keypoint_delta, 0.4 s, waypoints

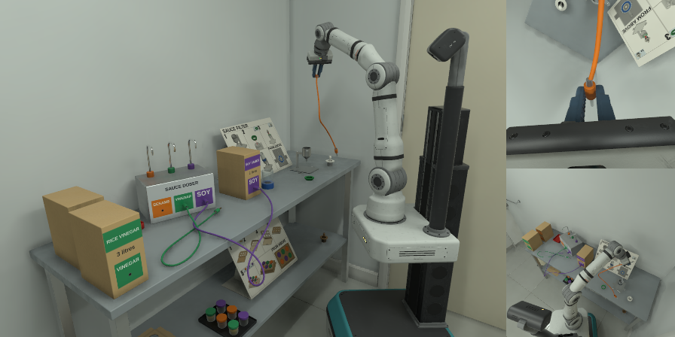R 309 50 1737, -5 83 56, -99 0 -10, 15. Base. Camera 1370, -1 29 96, 100 4 0

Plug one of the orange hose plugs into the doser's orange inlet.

R501501501485500499514500502 B469498640
